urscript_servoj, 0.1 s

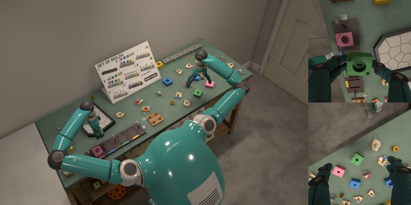R joints -13 93 71 110 -75 115 143, 334 -483 161, 0 0 -100, 50 86 0, 126, tips 0 -75 146, 12 74 147, -12 74 147. L joints 134 79 -85 111 -69 92 47, 470 211 135, 0 0 -100, 97 -23 0, 50, tips 0 33 145, 12 -34 147, -12 -34 146. Torso joints 352. Base. Camera -433 396 1354, 54 -36 -76, -62 -78 -7
servoj([-0.2355, 1.6258, 1.2433, 1.9149, -1.3021, 2.0152, 2.5038]) # right
rq_move(0) # right
set_thumb([0.000, -0.075, 0.146]) # right
set_index([0.012, 0.074, 0.147]) # right
set_middle([-0.012, 0.074, 0.147]) # right
servoj([2.3365, 1.3812, -1.4853, 1.9402, -1.1957, 1.6012, 0.8277]) # left
rq_move(154) # left
set_thumb([0.000, 0.033, 0.145]) # left
set_index([0.012, -0.034, 0.147]) # left
set_middle([-0.012, -0.034, 0.146]) # left
set_torso([0.352])
set_base([0.000, 0.000, 0.0000])

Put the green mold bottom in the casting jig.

servoj([2.3370, 1.3805, -1.4848, 1.9379, -1.1954, 1.6027, 0.8261]) # left
rq_move(185) # left
set_thumb([0.000, 0.008, 0.137]) # left
set_index([0.012, -0.012, 0.142]) # left
set_middle([-0.012, -0.012, 0.141]) # left
set_base([-0.004, -0.027, 0.1001])
